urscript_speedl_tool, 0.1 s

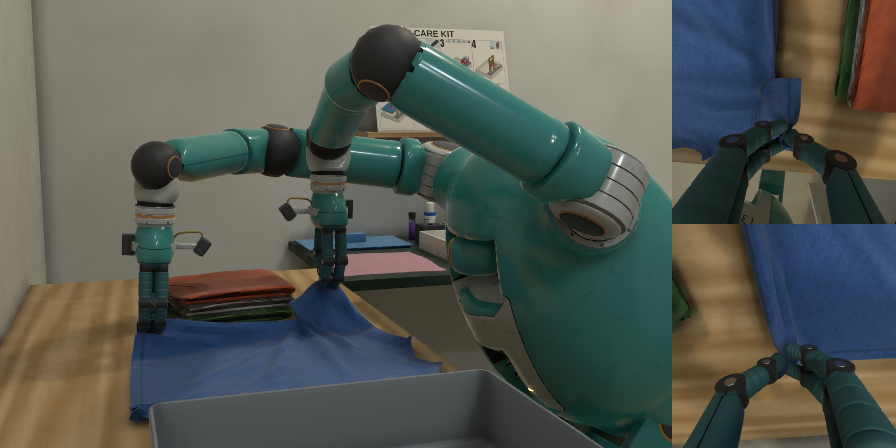R -276 305 1085, -6 100 -2, 25 -1 -97, 0, tips 0 -5 146, 12 8 147, -12 6 147. L -14 268 1216, -1 100 0, -34 -1 94, 0, tips 0 8 146, 12 -4 147, -12 -5 147. Base. Camera 357, 0 14 99, 100 0 0

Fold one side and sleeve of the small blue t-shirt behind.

speedl(in_tool([-0.001, 0.020, -0.019, 0.00, 0.00, 0.00]), a=5) # right
rq_move(255) # right
set_thumb([0.000, 0.000, 0.000]) # right
set_index([0.000, 0.000, 0.000]) # right
set_middle([0.000, 0.000, 0.000]) # right
speedl(in_tool([0.001, -0.056, -0.046, 0.00, 0.00, 0.00]), a=5) # left
rq_move(254) # left
set_thumb([0.000, 0.000, 0.000]) # left
set_index([0.000, 0.000, 0.000]) # left
set_middle([0.000, 0.000, 0.000]) # left
set_base([0.000, 0.000, 0.00])
